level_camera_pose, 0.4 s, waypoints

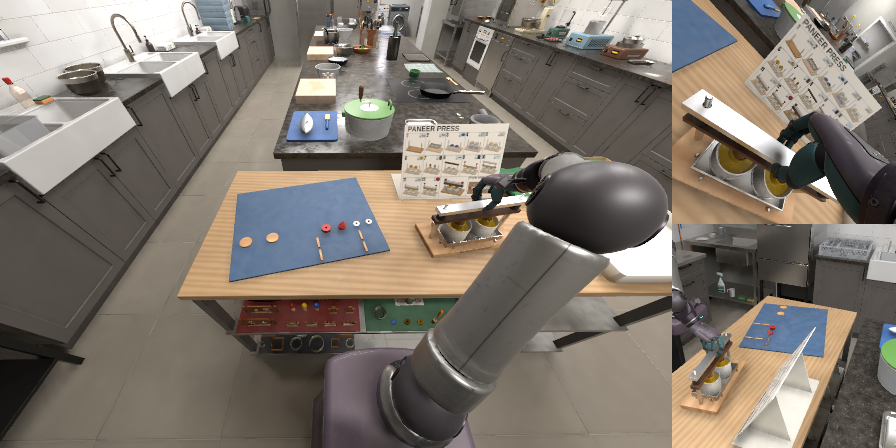R 470 493 531, 3 100 2, -18 -1 98, 27, tips 15 26 124, 24 68 125, 6 68 126, -10 43 56, -22 42 51. Base. Head 0 48. Camera 1511, 0 74 67, 100 0 0
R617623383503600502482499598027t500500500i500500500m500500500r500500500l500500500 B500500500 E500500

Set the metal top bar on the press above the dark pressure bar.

R617624383503600502483499598040t500492500i499507500m500507500r500499502l501499501
